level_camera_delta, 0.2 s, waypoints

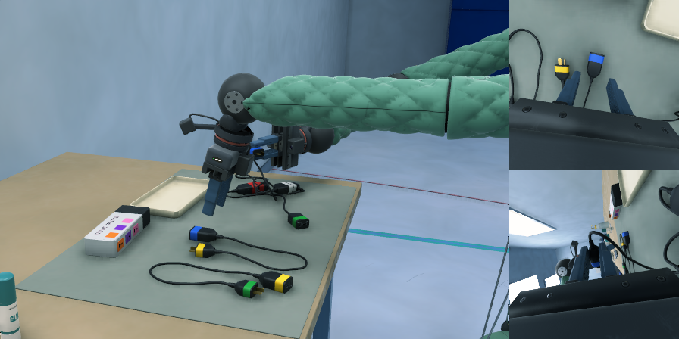R 8 340 1246, -72 0 -69, 0 100 0, 17. L -67 383 1019, -24 97 7, 30 1 95, 45. Camera 458, 1 29 96, 100 -2 0

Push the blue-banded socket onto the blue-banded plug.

R500500500500500500483 L498506501
